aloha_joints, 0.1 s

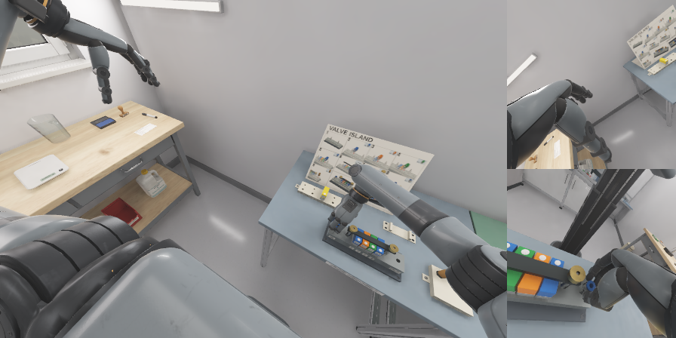R joints 63 25 -73 53 106 -92 -123, 543 -102 72, 1 0 -100, -93 37 0, 18, tips 16 30 123, 25 66 124, 6 64 124, -13 40 65. L joints -40 75 85 120 101 -98 11, 330 509 552, 0 0 -100, -100 0 0, 96, tips 17 13 122, 29 -106 123, 6 -107 125, -18 -107 121. Torso joints 816. Base. Camera 119 41 720, 58 35 -74, 51 -86 0
[-0.692, 1.317, 1.482, 2.099, 1.761, -1.706, 0.192, 1.00, 0.017, 0.013, 0.122, 0.029, -0.106, 0.123, 0.006, -0.107, 0.125, -0.018, -0.107, 0.121, 1.107, 0.433, -1.268, 0.922, 1.853, -1.603, -2.147, 0.19, 0.016, 0.030, 0.123, 0.025, 0.066, 0.124, 0.006, 0.064, 0.124, -0.013, 0.040, 0.065, 0.816, 0.000, 0.000, 0.000]

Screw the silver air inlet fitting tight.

[-0.692, 1.315, 1.485, 2.105, 1.762, -1.708, 0.196, 1.00, 0.017, 0.013, 0.122, 0.029, -0.106, 0.123, 0.006, -0.107, 0.125, -0.018, -0.107, 0.121, 1.172, 0.320, -1.384, 0.849, 1.752, -1.735, -2.515, 0.20, 0.016, 0.030, 0.123, 0.025, 0.065, 0.124, 0.006, 0.065, 0.124, -0.013, 0.040, 0.065, 0.816, 0.000, 0.000, -0.001]
